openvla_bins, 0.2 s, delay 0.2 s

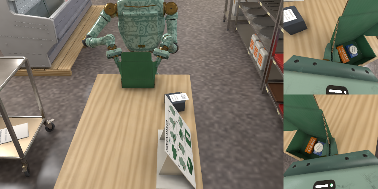R -167 -211 2038, 35 92 -16, -90 29 -31, 2. L 103 -205 2013, -39 91 -11, -83 -30 47, 2. Base. Camera 1176, -4 -81 -58

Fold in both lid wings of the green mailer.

139 128 137 107 170 158 0 120 127 138 103 86 102 1 128 128 128
